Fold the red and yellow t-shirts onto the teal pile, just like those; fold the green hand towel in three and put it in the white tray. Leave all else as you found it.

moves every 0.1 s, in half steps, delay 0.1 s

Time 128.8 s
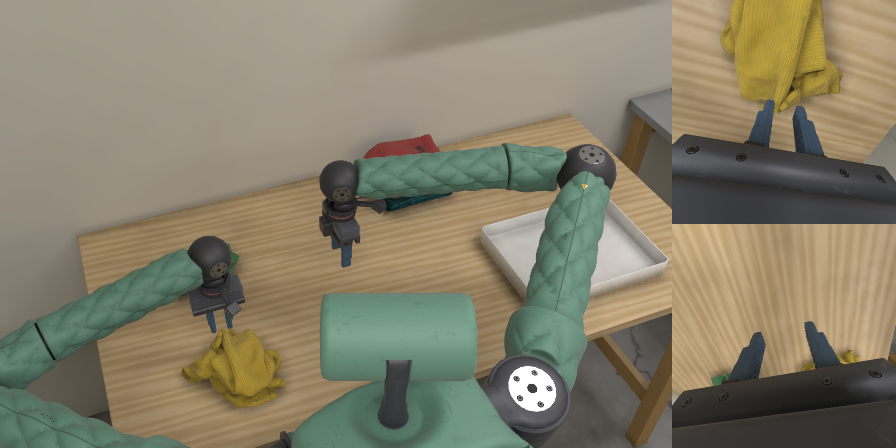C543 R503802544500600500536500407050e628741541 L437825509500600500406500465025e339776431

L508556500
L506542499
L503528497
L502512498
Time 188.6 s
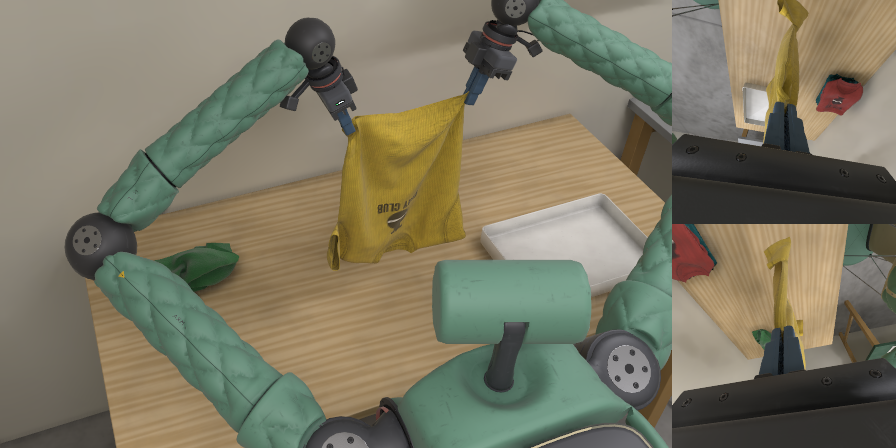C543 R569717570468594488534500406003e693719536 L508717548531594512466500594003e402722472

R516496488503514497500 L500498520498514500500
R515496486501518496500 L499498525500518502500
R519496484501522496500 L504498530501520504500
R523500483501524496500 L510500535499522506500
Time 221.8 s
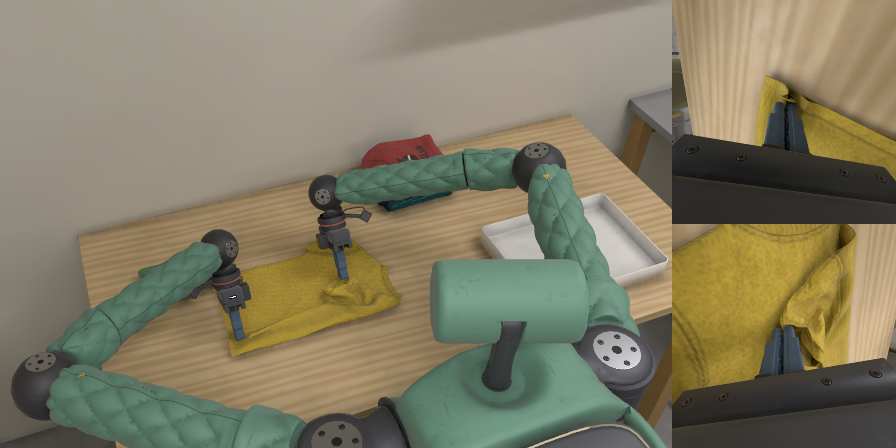C543 R504843565519585451530447420002e614760569 L444844519518585451471553580003e375772436

R502498500 L502496500500498500500
L502494500
R502496500504500501500 L502492498502498502500
R500496502509500502500 L502494500507500503500
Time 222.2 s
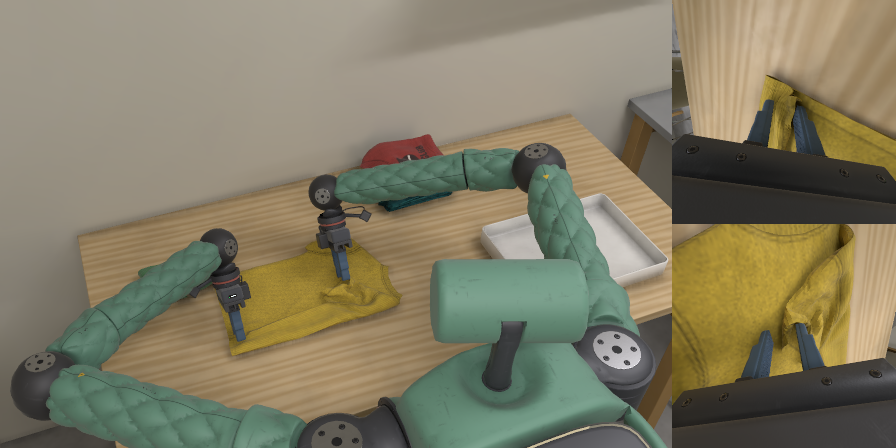C543 R504843565518585451530447420030e614761569 L444843519519585451469552580026e375772436

R499494506516500507500 L499492504515500505500
R498494511523500509500 L498494511523500509500
R496494517529500512500 L496496517529500512500
R493494524534500513500 L493498526534500513500
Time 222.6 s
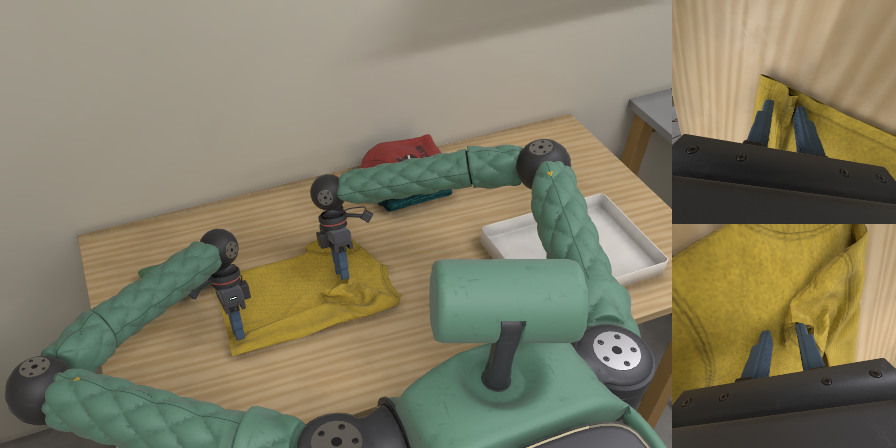C543 R503843568512594468533465412030e617757569 L443843522513594468467535588027e373771432

R492490528534500513500e502474498 L489498533534500513500e498496492
R491484533531500512500e498472498 L488494539532500514500e498492498
R489470541527500510500e496474499 L488480548527500510500e500490510
R488458550525500511500 L489462560524500509500
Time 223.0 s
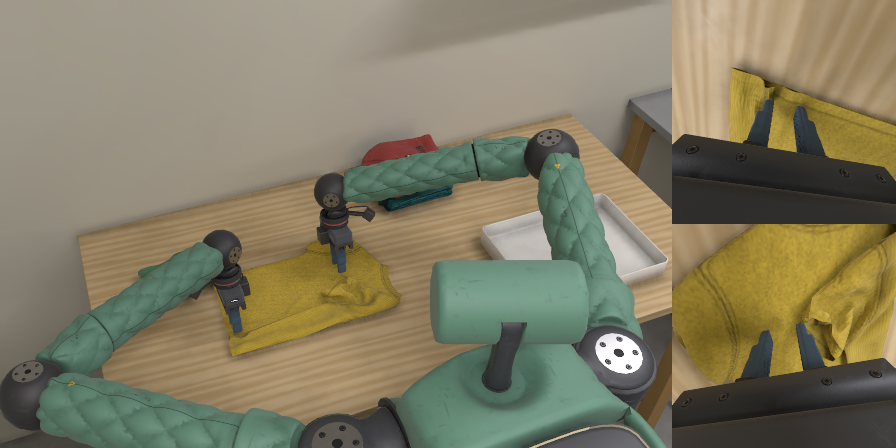C543 R501840575505599487535486407030e619749568 L440841530505599487465514592027e373768430

R487448554523500509500 L488450574520500508500
R488448558518500506500 L488446587518500508500
R488458558511500504500e479486498 L488454593511500506500
R489470554 L488464595e529492576
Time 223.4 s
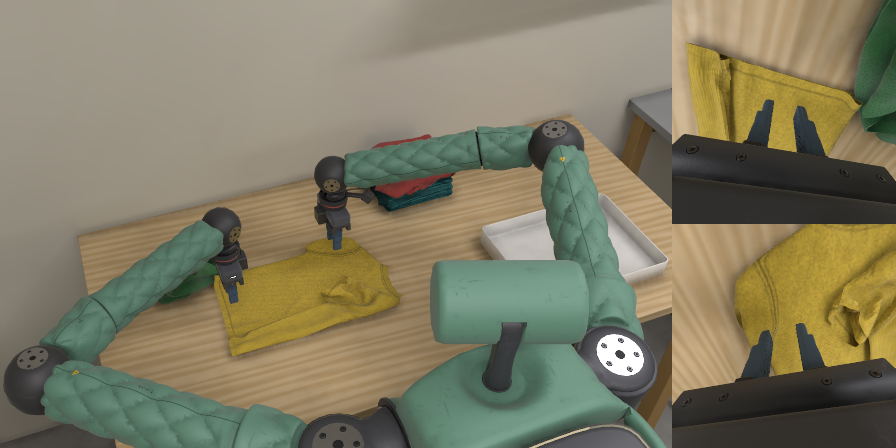C543 R498830587500600499535499406030e619743567 L437832548500600499464501593027e375765438

R492480547 L489478590e531494575
R496488540 L491486580e532498573
R500496527 L494496559
R501496514 L497498533
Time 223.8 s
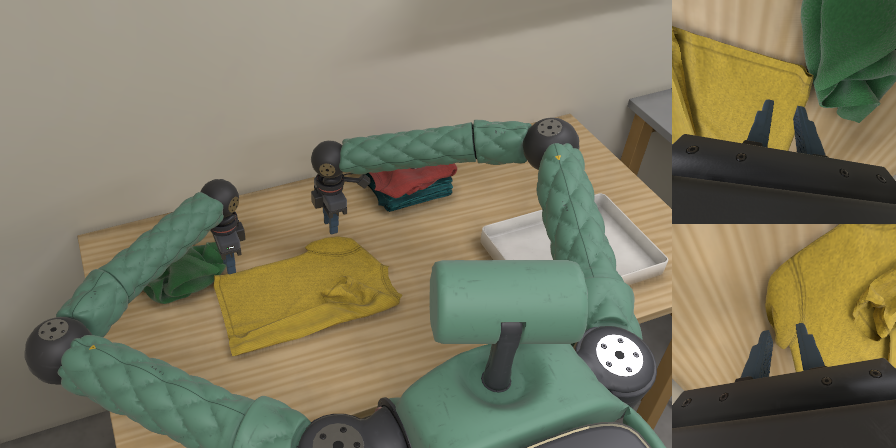C543 R496828597500600499535499406030e617743567 L434829566500600499464501593027e381764450

L499498515
hold
hold
hold
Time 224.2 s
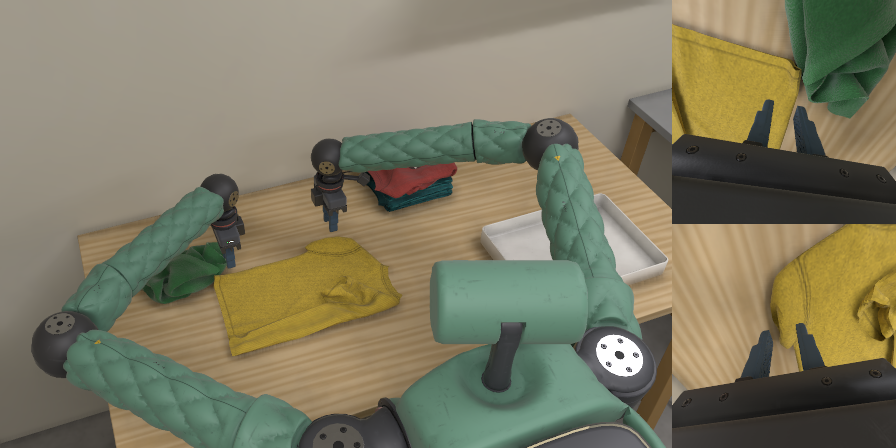C543 R496828597500600500535500406030e617743567 L434829567500600499464501593027e381764452

R505510505500500500506 L500508502502500500500
R508522508 L499522506
R510536508 L497536507
R510548506 L497546507500500502500
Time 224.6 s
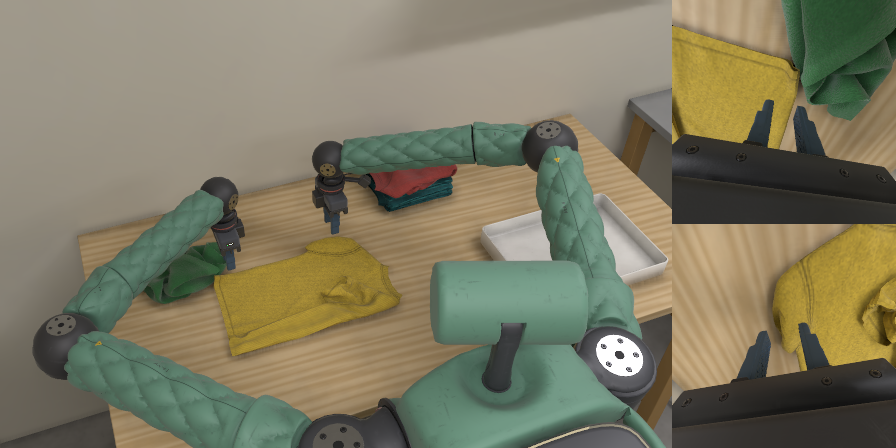C543 R497832598500600500535500406036e617746568 L434834568501600500464500593027e382766453

R507556503e480536504 L499552504
R504552501 L500548502
R504540499502500502500 L502534498
R503526497 L503522497
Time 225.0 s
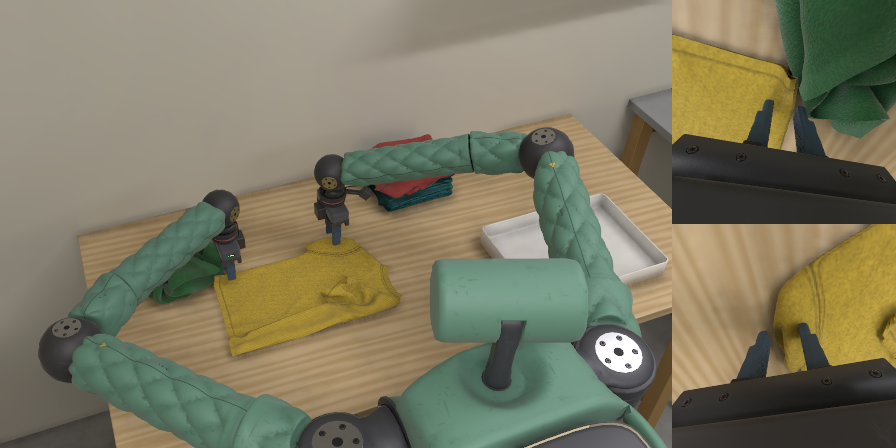C543 R498844599500600500535500406036e616752568 L433845569500600500464500593027e382771453

R504506499 L502506500
hold
R502498500
hold
R502498498
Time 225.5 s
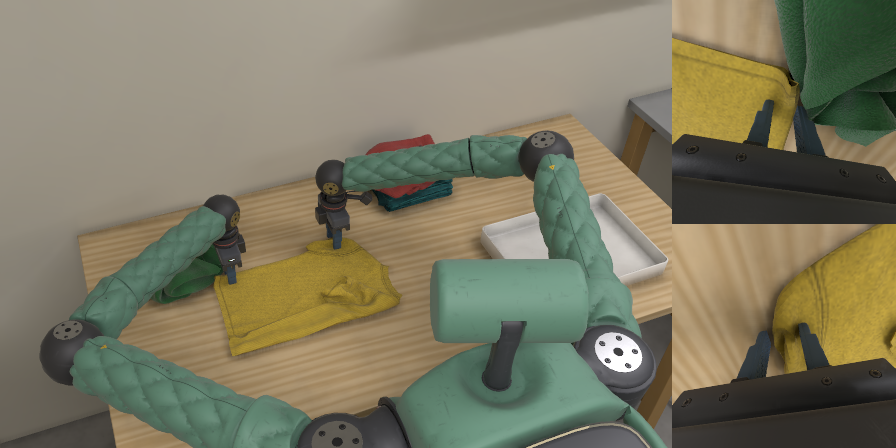C543 R498845599500600500535500406036e616752568 L433846569500600500464500593027e383771453

hold
hold
R502496498
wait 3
R502498500
R502502500 L504500499
R502504498 L504502499
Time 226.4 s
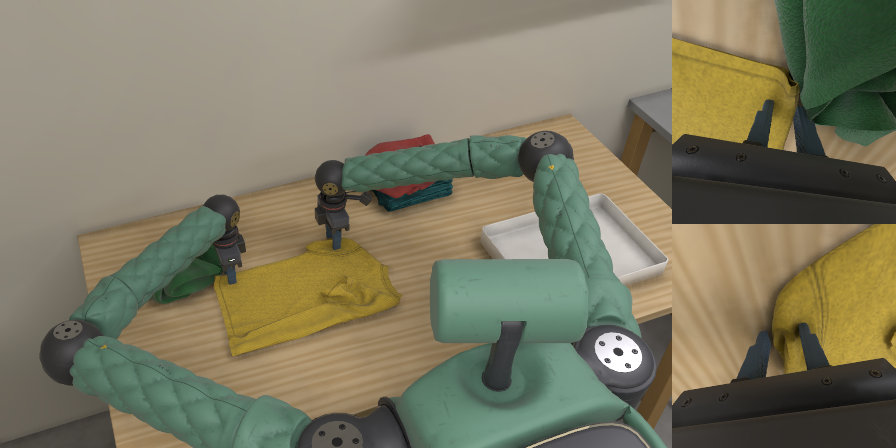C543 R498845599500600500535500406036e616753568 L433846569500600500464500593027e383771454

R503504497 L502504498
R504504499 L502504498
R502504500
hold
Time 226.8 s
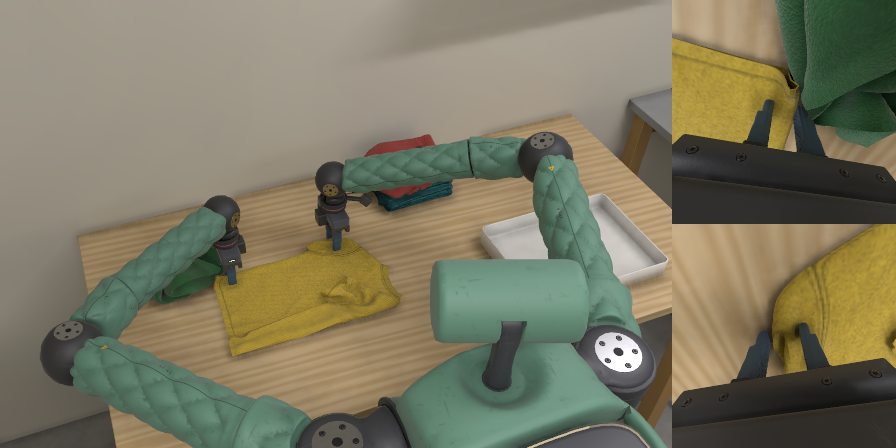C543 R498846599500600500535500406036e616753568 L433846569500600500464500593026e383772454

R502504500
hold
R504504499500500500500
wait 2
R503504497500500500464 L503504497500500500490
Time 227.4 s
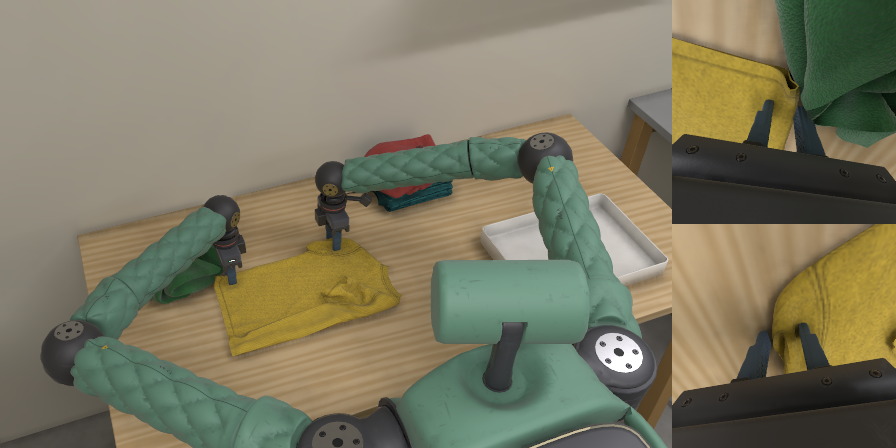C543 R498846599500600500535500406036e616754568 L433846569500600500464500593027e383772454

R503502495 L503504495500500500490
R505502493 L503502493500500500490
R505504495 L505502493502500502490
R505504495 L505504493502500502492
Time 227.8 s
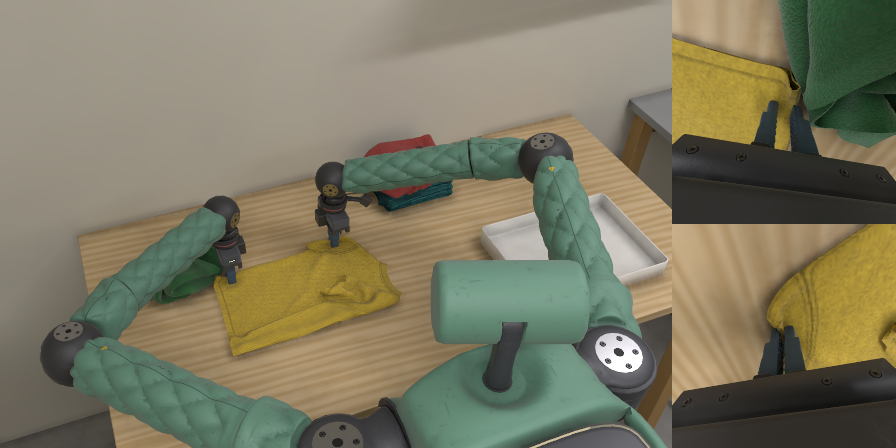C543 R498846598500600500535500406004e616754568 L433846568500600501464499593009e382772453

R507502492 L505504493500500500492
R506502490 L505502493
R506504490 L505502493500502500495
L504504491
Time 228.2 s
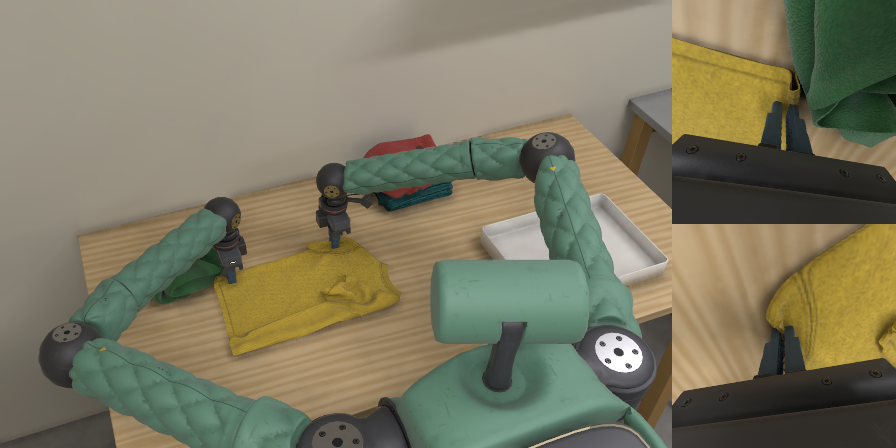C543 R499846597500600500535500406004e617753568 L434846567500600501465499594000e382772452

R504502491 L504504491500500500500
hold
hold
hold
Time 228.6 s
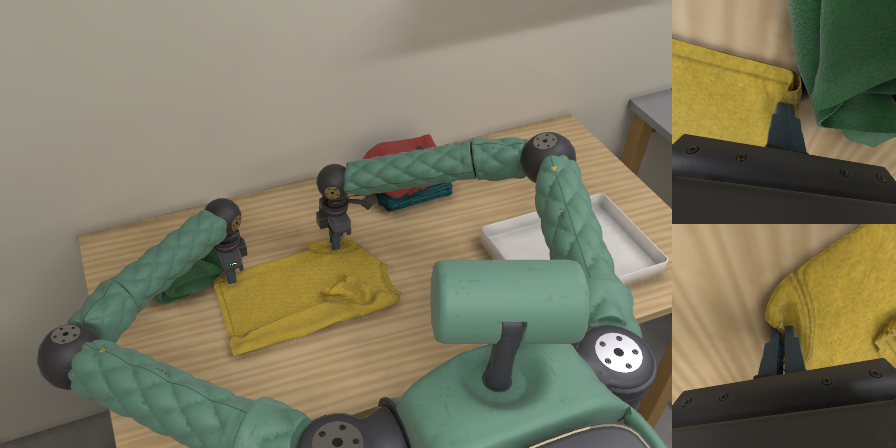C543 R499846596500600500535500406004e618753568 L434846567500600501465499594000e382772452

hold
L503490495498500500530
L501478496496500501500
L500468498
L497464503
L491468506
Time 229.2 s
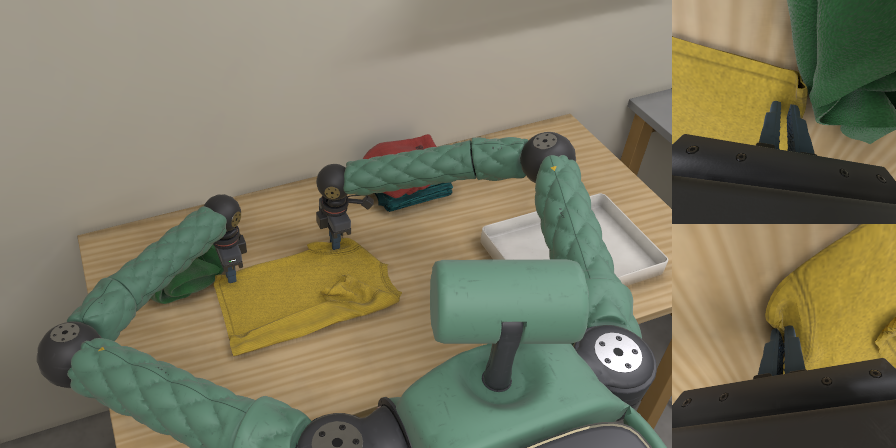C543 R499846596500600500535500406004e618753568 L434842566500600499465500594030e382770452

L487478507
L489496506
L491510506
L494522501
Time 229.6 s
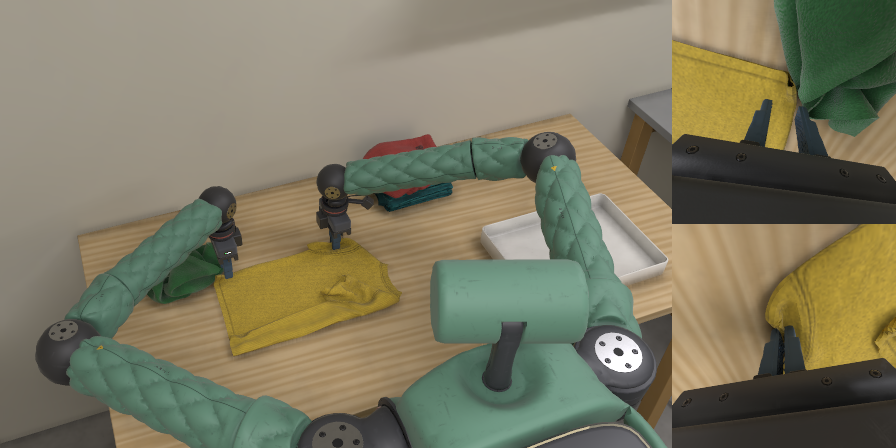C543 R499846596500600500535500406004e618753568 L431840568500600499465501594030e382770452

L498528498
L500524498e506512511
L502518498
hold
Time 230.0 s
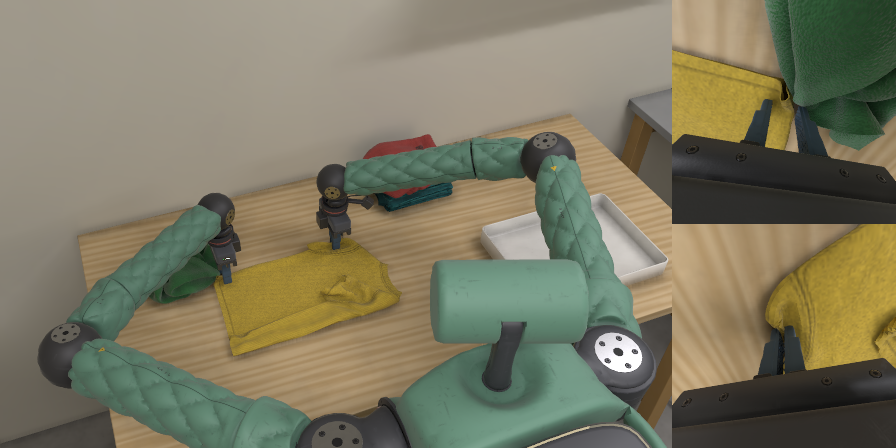C543 R499846596500600500535500406004e618753568 L430845568500600499465500594030e382771452

hold
L502500500
hold
hold
hold
hold
L502502500
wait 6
L503502497500500500490
L503502495500500500490
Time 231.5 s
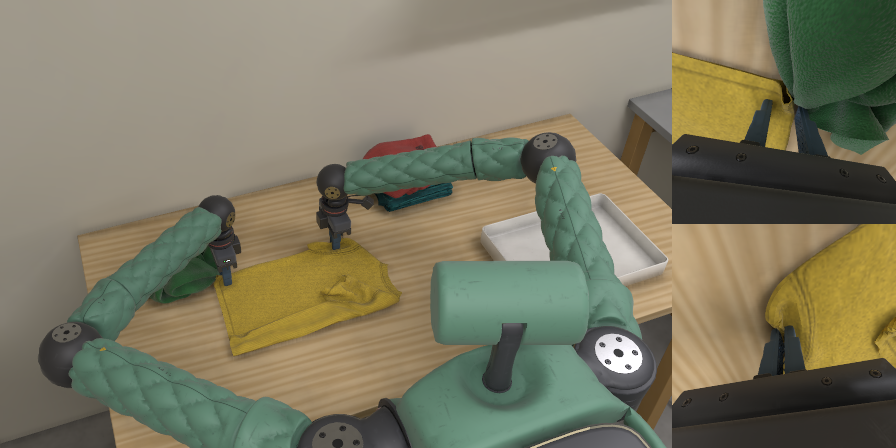C543 R499846596500600500535500406004e618754568 L430846568500600500465500594030e382772452

L503502495500500500490
L503500495500500500490
L505502493500500500490
L505502493500500500490
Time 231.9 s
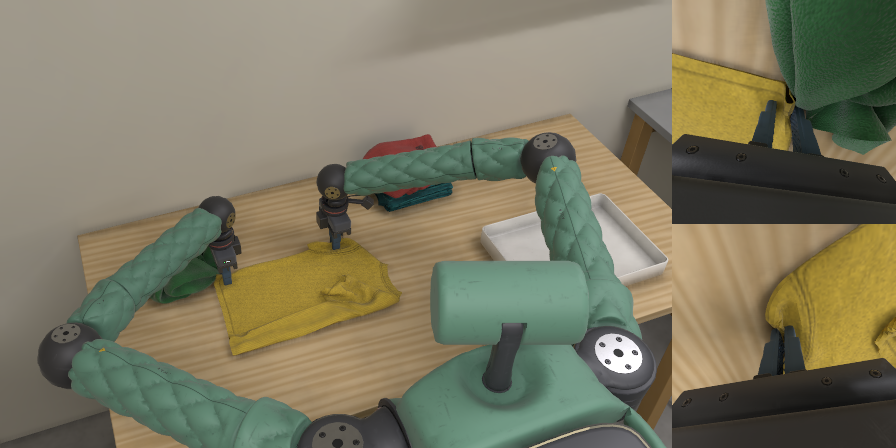C543 R499846596500600500535500406004e618753568 L431846567500600500465500594020e382772452

L505502493
L503502493500500500495
L503502493500500500495
L503502493
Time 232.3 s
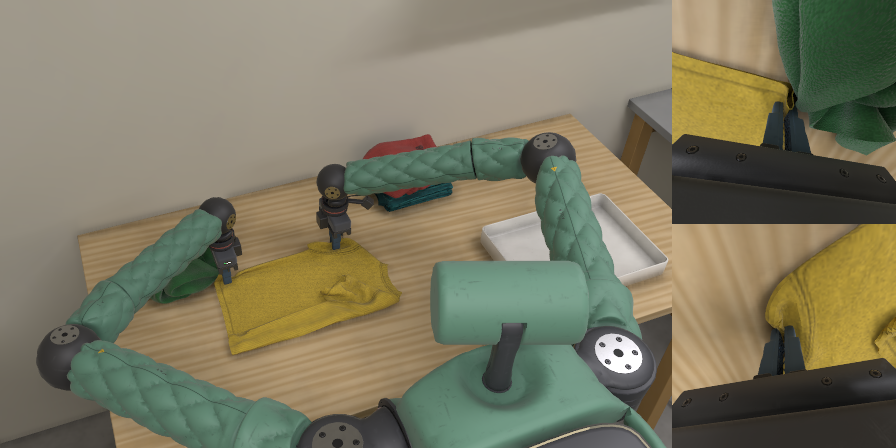C543 R499846596500600500535500406004e618753568 L431846566500600500465500594005e381772451

hold
L503502495
L503502497498500500490
hold
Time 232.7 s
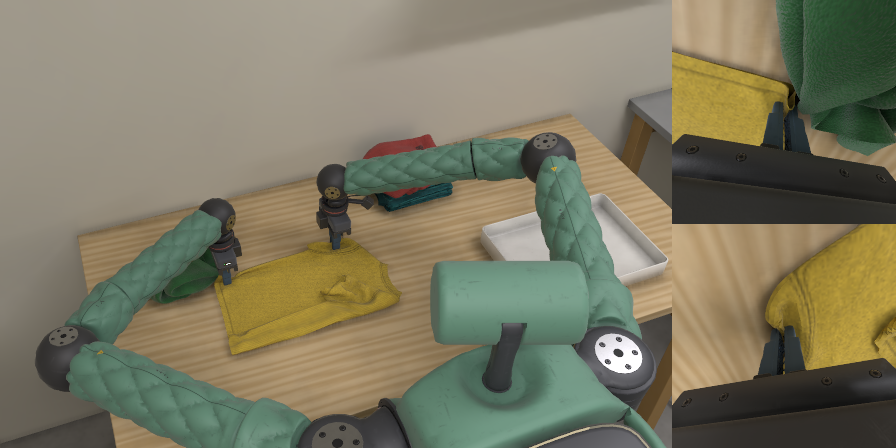C543 R499846596500600500535500406004e618753568 L431846566500600500464500593004e381772451

hold
hold
R503492495504500501500 L503492497502500502500
R505480495507500503500 L503482495507500503500
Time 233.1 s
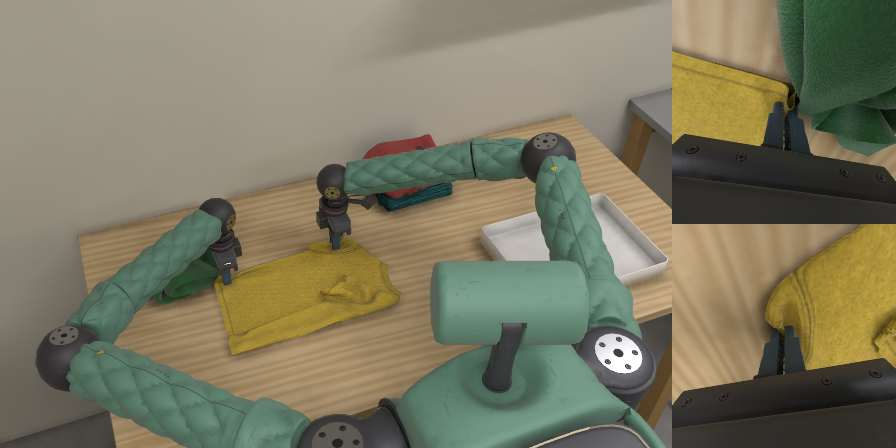C543 R499846596500600501535501406004e618753568 L431846566500600500464500593004e381772451

R505468493507500503500 L505472493509500504500
R504462491509500502500 L506466490509500504500
R507460486509500504500e506482499 L508464488509502504500
R509462484509500504500e508482498 L507466486509500504500
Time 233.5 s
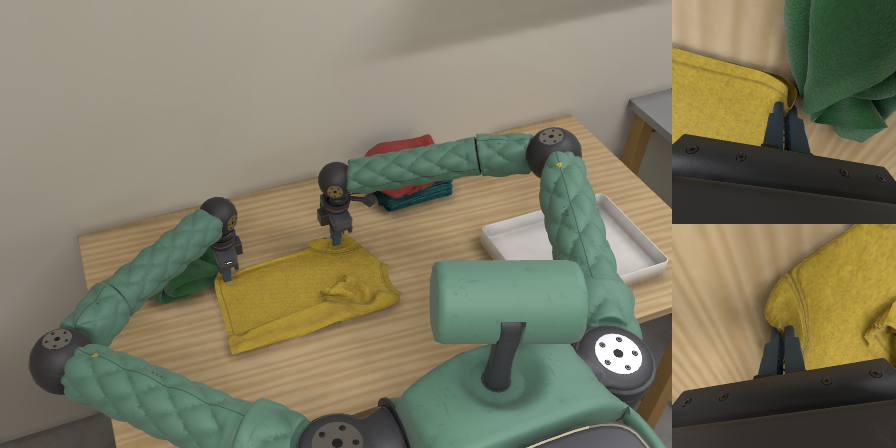C543 R500839594497600507535507407004e621748568 L431840564497600506465493593004e379769447

R510462479509500504500e510484498 L510468481511500504500
R510466473511500504500e512486497 L510472479511500504500
R514468468511500504500e514484497 L510474473511500504500
R515472466511500506500e514484497 L514476470511500504500
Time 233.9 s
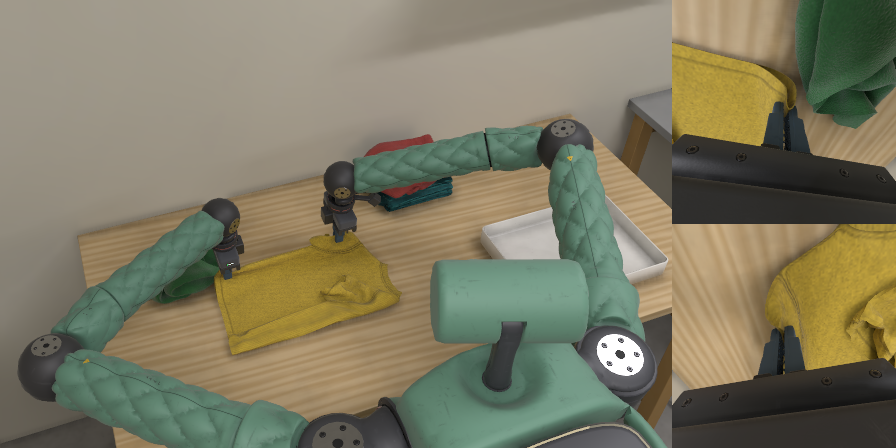C543 R501832589494599515535516408004e626742567 L433835560494599514465485592004e376767441

R516478462511500506500 L515478466511500504500
R518484459511500506500 L517482464511502506500
R519492457511500504500 L517492464511500506500
R517500457511500504500 L517500464511500504500
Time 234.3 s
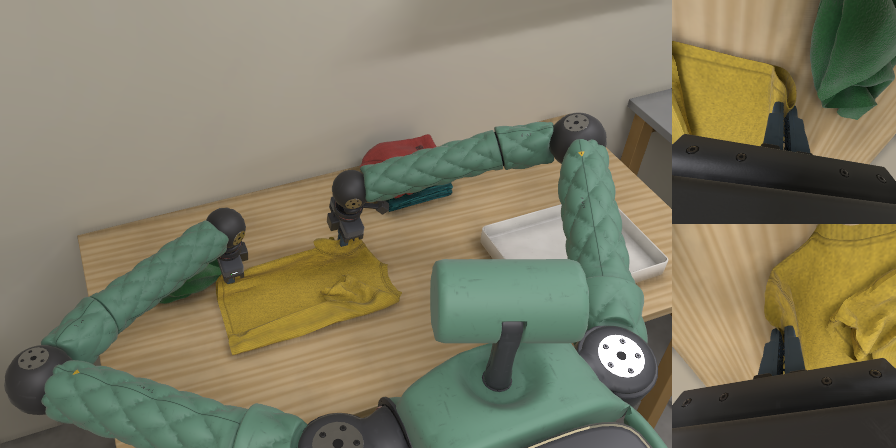C543 R505829580491597523534525409004e631739566 L436832553491597523466475591004e374767433

R516510460513500503500 L517508466511500504500
R516516462513500505500e500506500 L515514466513500505500
R515520466511500506500 L514518470513500505500e493510479
R514522470511500504500 L510518473511500504500
